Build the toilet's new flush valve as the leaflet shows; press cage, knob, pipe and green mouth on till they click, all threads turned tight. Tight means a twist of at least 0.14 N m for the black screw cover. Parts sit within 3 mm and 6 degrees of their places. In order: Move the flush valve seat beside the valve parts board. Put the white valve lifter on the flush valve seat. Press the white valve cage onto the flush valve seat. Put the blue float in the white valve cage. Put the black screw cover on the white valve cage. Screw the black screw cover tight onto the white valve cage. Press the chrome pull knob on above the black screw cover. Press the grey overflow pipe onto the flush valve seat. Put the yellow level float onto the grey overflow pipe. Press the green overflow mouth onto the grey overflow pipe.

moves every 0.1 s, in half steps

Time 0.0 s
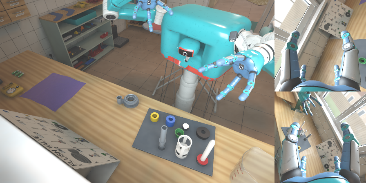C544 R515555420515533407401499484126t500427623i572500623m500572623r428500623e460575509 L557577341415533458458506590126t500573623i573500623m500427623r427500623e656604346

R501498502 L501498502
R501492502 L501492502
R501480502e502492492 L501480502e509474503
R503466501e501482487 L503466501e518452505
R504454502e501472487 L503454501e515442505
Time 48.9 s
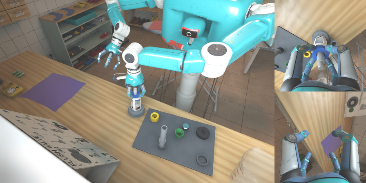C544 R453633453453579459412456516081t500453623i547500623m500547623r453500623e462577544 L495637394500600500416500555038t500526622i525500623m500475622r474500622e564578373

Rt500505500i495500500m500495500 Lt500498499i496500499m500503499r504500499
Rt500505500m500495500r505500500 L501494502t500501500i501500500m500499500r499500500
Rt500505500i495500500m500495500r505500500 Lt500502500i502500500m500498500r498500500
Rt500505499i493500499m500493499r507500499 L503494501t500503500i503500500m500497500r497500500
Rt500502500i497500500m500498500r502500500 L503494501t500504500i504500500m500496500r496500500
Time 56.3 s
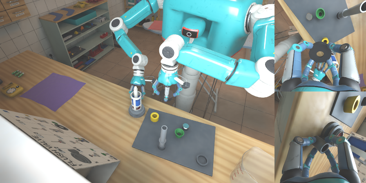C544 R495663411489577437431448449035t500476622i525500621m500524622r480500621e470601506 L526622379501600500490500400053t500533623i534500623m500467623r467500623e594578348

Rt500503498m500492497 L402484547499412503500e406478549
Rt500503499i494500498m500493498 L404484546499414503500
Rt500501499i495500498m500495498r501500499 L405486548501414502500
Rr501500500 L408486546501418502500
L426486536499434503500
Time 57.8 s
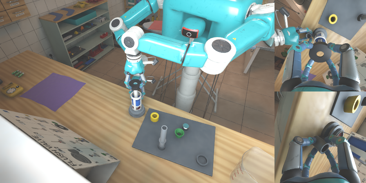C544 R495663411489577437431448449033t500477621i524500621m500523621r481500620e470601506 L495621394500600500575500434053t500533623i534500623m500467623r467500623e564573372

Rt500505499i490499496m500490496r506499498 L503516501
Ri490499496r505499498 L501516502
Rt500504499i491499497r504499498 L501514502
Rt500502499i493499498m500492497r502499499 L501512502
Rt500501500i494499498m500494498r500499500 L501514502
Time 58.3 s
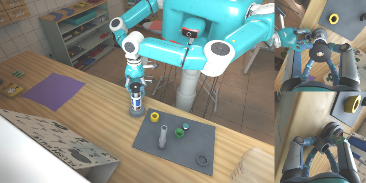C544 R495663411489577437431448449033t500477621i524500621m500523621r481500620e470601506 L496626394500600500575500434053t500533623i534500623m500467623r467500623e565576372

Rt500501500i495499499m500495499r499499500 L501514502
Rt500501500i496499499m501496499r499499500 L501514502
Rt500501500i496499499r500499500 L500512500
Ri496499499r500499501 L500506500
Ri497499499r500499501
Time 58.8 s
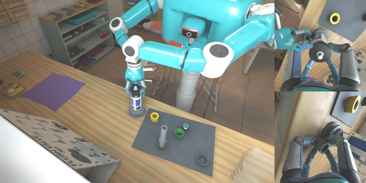C544 R495663411489577437431448449034t500477621i525500622m500524622r480500621e470601506 L495630394500600500575500434053t500533623i534500623m500467623r467500623e565578372

Rt500500499i497499499m500496499r500499500 L503498501
Rt500499500i497499499m500497499r499499500
Ri498499499m500498499 L501500502
Rt500502500i495499498m500494498r502500499 L501506502
Rt500505498i490499496m500490496r507500497 L501514502
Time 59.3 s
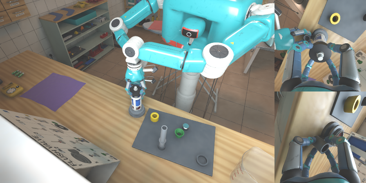C544 R495663411489577437431448449035t500476621i525500622m500524622r479500621e470601506 L496631394500600500575500434053t500533623i534500623m500467623r467500623e565578372

Rt500506498i489499496m500489496r508500497 L501518502
Rt500505498i490498496m500490496r506500497 L501520502
Rt500504499i491498497m500491496r504500498 L501520502
Rt500503499i492498497m500492497r503500499 L501516502
Ri492498497 L501508502
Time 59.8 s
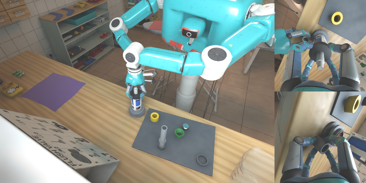C544 R495663411489577437431448449033t500477621i524500621m500523621r481500620e470601506 L496636394500600500575500434053t500533623i534500623m500467623r467500623e565581373

Ri493498497m500493497r502500499
Rt500502499i493498498
Ri493498498
Ri493498498 L503502501500508500500t500485495i477499492m500523491r523499492
Rt500504499i491498497m500491497r504500499 L500502500500548500500t500483494i475499491m500525490r525499490
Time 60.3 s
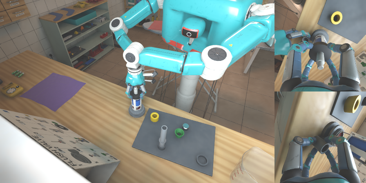C544 R495663411489577437431448449033t500477621i524500621m500523621r481500620e470601506 L496636395500600500570500429053t500533623i533500623m500467623r467500623e565581373

Rt500505498i490498496m500490496r505499498 L500502500500590500500i474499491m500526490r526499490
Ri490498496m500489496r506499498 L501502502500612500500t500483494r526499490
Rt500504499i491498497m500490496r505499498 L501502502500616500500i474499490r525499490
Ri491498497r504499498 L500502500499616498500
Rt500503499i492498497m500491497r504499499 L500502500499616498500
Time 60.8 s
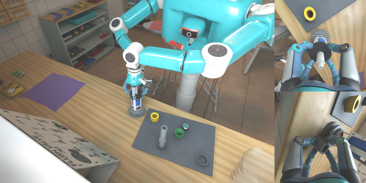C544 R495663411489577437431448449033t500477621i524500621m500523621r481500620e470601506 L496636395500600500475500403052t500533622i533500623m500467623r468500623e565578373

Ri492498497m500492497r503499499 L501502502500616500500
Rt500502499i493498497m500493497r502499499 L501502502500616500500
Ri494498498m500493498r501499500 L501502502500618500500
Ri494498498m500494498r501499500 L501502502499618498500
Ri493498497m500493497r502499499 L501502502499616498500
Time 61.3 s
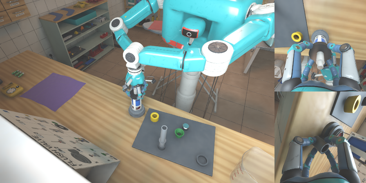C544 R495663411489577437431448449033t500477621i524500621m500523622r480500621e470601506 L496637395500600500403500477052t500533622i533500623m500467623r468500623e564576372

Rt500503499i492498497m500491496r504499498 L501502502500616500500
Ri492498497r504499498 L501502502500616500500
Ri492497497r504499499 L501502502499616498500
Rt500504499i491497497r504499499 L503502501499616498500
Ri491497497r504499499 L503502501499616498500
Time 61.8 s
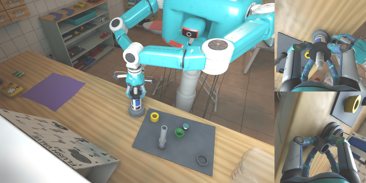C544 R495663411489577437431448449033t500477621i524500621m500523621r481500620e470601506 L496637395500600500426500567052t500533622i533500623m500467623r468500623e564574372

Ri491497497r504499499 L503502501499616498500
Ri492497497r503499499 L503502501500616500500
Rt500503499i493497497m500492497r502499499 L503502501500618500500
Rt500502500i494497498m500494498r501499500 L503502501497618499500
Ri494497498r501499499 L501502502497616499500
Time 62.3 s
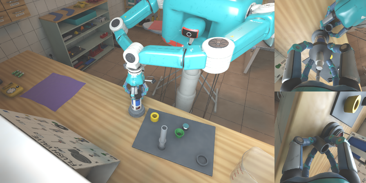C544 R495663411489577437431448449033t500477621i524500621m500523621r481500621e470601506 L496637395500600500535500594052t500533622i533500623m500467623r468500623e564572372

Ri495497498r501499499 L503502501499618498500i474499490m501526489r525499490
Rt500502499i495497498m500495498r500499500 L503502501499616498500i474499490m501526489r525499490
Rt500500499i496497499m500497499r499499501 L503502501500616500500i474499490m501526489r525499490
Ri497497499r498499501 L503502501500616500500i474499490m501526489r525499490
Rt500502500i495497499m500496499r501499500 L503502501497610499500i474499490m501526489r525499490
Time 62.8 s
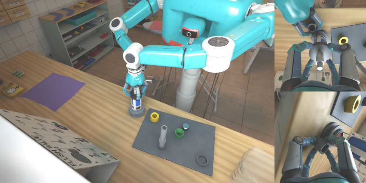C544 R495663411489577437431448449034t500476621i524500622m500524622r479500621e470601506 L496637394500600500599500514052t500533622i533500623m500467623r468500623e564571372

Rt500505498i491497496m500490496r507500497 L501502502497568499500i474499490m501526489r525499490
Rt500507498i488497495m500487495r510500496 L501502502500526500500i474499490m501526489r525499490
Rt500506498i489497496m500489496r507500497 L503500501i474499490m501526489r525499490
Rt500504499i490496496m500490496r505500498 Li474498490m501526489r525499490
Rt500503499i492496497m500492497r503500499 Lt500487496i480499494m501520493r520499494
Ri493496497m500493497r502500499 Lt500496499i493500499m500507499r507500499
Rt500502499i494496497m500494497 Lt500501500i501500500m500499500r499500500
Ri494496498m500494498r501500499 L503498501t500502500i502500500m500498500r498500500
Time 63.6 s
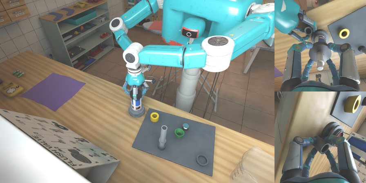C544 R495664411489577437431448449033t500477621i524500621m500523621r481500621e470601506 L496637394500600500600500493055t500534623i534500623m500466623r466500623e564571372

Ri494496498r502500499 Lt500503500i503500500m500497500r497500500
Rt500504499i491496497m500491496r505500498 L503496501t500504500i504500500m500497500r496500500
Rt500506498i488496495m500488495r507499497 L501494502500492500500t500507501i507500500m500492500r492500500
Ri488496495 L501496502500454500500m500493500e503510501
Ri489496495 L499498503500414500500i504500500m500495500
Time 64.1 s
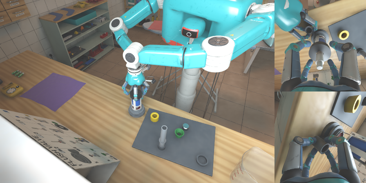C544 R495664411489577437431448449032t500477621i524500621m500523621r481500620e470601506 L496637394500600500600500507069t500541623i541500623m500459623r459500623e564572372

Rt500505498i490496496m500489496r506499498 L501498502500396500500r498500500
Ri490496496m500490496r505499498 L501498502501394502500
Rt500504499i491496497 L501498502501390502500
Ri491496497 L501496502500392500500
Ri491496497r504499499 L502496503500392500500
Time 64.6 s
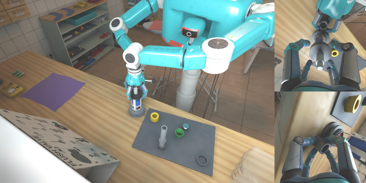C544 R495664411489577437431448449032t500477621i524500621m500523621r481500620e470601506 L496637395500600500547500588072t500542623i542500623m500457623r458500623e564573372

Ri491496497m500491497r504499499 L501496502499392503500
Ri492496497m500492497r503499499 L503498501501392502500
Rt500503499i492496497m500493497r503499499 L503498501500392500500
Ri493496497r502499499 L501498502500392500500
Ri494496498m500494498 L501496502501392502500
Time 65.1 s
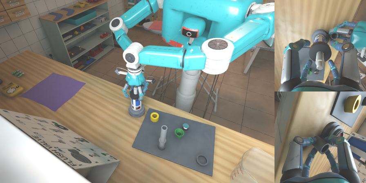C544 R495663411489577437431448449033t500477621i524500621m500523621r481500621e470601506 L496637395500600500450500587072t500542623i542500623m500457623r458500623e564573372

Ri494496498r501499500 L503496501501392502500
Ri494496498r501499500 L502498499500392500500e501512502
Ri494496498r501499500 L501498502500392500500
Ri494496498 L501498502500392500500
Ri494496498 L501496502500392500500
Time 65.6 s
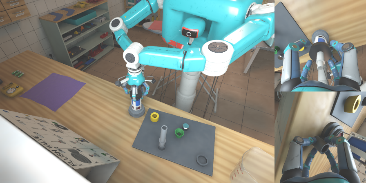C544 R495663411489577437431448449033t500477621i524500621m500523622r480500621e470601506 L496637395500600500400500502072t500542623i542500623m500457623r458500623e564576372

Rt500502500i494496498 L501498502501392502500
Ri494496498m500494498r502499499 L501498502501392502500
Rt500502499i494496498r502499499 L502496499500392500500
Rt500502499i495496498m500495498r501499500 L503496501500392500500
Ri496496498m500496498r499499500 L501498502500398500500
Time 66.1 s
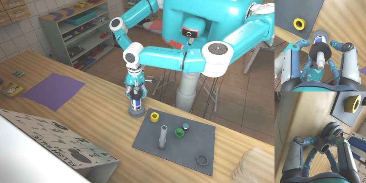C544 R495663411489577437431448449033t500477621i524500621m500523622r480500621e470601506 L496637395500600500445500416072t500542623i542500623m500457623r458500623e565577372

Ri495496498m500495498r500499500 L501498502500436500500
Rt500503499i493496497m500493497r503499499
Rt500505498i491496496m500490496r505499498
Ri490496496r506499498 L501498502500500500500
Ri490495496m500490496r505499498
Ri490495497m500489496r505499498 Lt500496500i496500500m500504500r504500500
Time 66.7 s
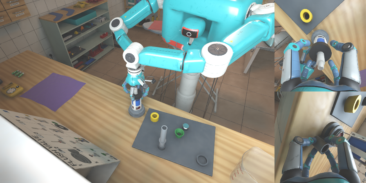C544 R495664411489577437431448449032t500477621i524500621m500523621r481500620e470601506 L496637395500600500471500404072t500542623i542500623m500457623r458500623e565577372

Ri490495497r505499498 L503496501500502500500t500488500i488500500m500512500r512500500
Ri490495496r505499498 Lt500488500i488500500m500512500r512500500
Ri490495496m500490496r505499498 L501498502500502500500t500497499i496500499m500504499r504500499
Ri491495496m500491496r504499498 L501498502500504500500t500492497i488500497m500512497r512500497
Rt500504499i492495497r504499499 Lt500484494i479500492m500522492r522500492
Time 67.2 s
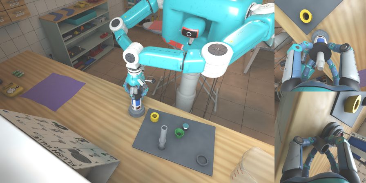C544 R495664411489577437431448449032t500477621i523500621m500523621r481500620e470601506 L496637395500600500469500405054t500534623i534500623m500466623r466500623e565577372

Ri492495497m500492497r503499499 L501496502498502501500t500481493i474500490m500526490r527500490
Ri492495497r503499499 L501496502498504501500
Ri492495497r503499499 L501498502500510500500
Ri493495497m500493497r503499499 L503500501500542500500
Rt500503499i493495497r502499499 L503502501500578500500i476500491
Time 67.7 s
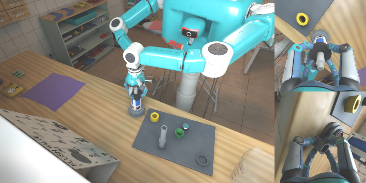C544 R495664411489577437431448449033t500477621i524500621m500523621r481500620e470601506 L496637395500600500448500415051t500532622i532500622m500467622r467500622e565577372

Ri494495498m500494498r502499500 L501502502499598498500e501502502
Ri494495498r501499500 L501502502499608498500
Ri494495498r502499500 L503502501499610498500
Ri494495497r502499499 L503500501500608500500
Ri494495497r502499499 L503500501499608498500
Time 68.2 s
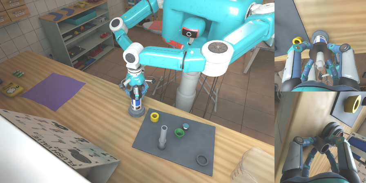C544 R495664411489577437431448449033t500477621i524500621m500523622r480500621e470601506 L496637395500600500400500498051t500532622i532500622m500467622r467500622e564576372

Ri494495498r501499500 L503502501499610498500
Ri494495498r502499499 L503500501500610500500
Ri493495498m500493497r503498499 L503500501500610500500
Ri493495497r503498499 L503502501499608498500
Ri493495497r502498499 L501500502499608498500
